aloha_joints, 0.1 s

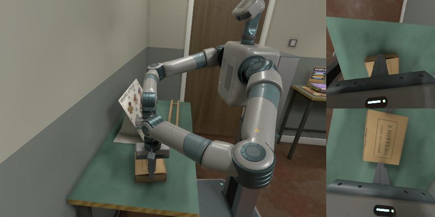R joints 75 1 -95 87 76 -76 -6, 529 157 55, -1 14 -99, 100 6 0, 0. L joints 51 61 -64 112 -105 82 140, 517 342 55, 1 -13 -99, 100 6 0, 0. Torso joints 777. Base. Camera 540 1001 670, -8 -91 -42, -100 6 5
[0.882, 1.063, -1.113, 1.957, -1.841, 1.440, 2.448, 0.00, 1.305, 0.015, -1.664, 1.522, 1.320, -1.325, -0.096, 0.00, 0.777, 0.000, 0.000, 0.000]

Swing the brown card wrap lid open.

[0.884, 1.064, -1.111, 1.959, -1.837, 1.440, 2.448, 0.00, 1.307, 0.015, -1.661, 1.525, 1.322, -1.325, -0.095, 0.00, 0.777, 0.000, 0.000, 0.000]
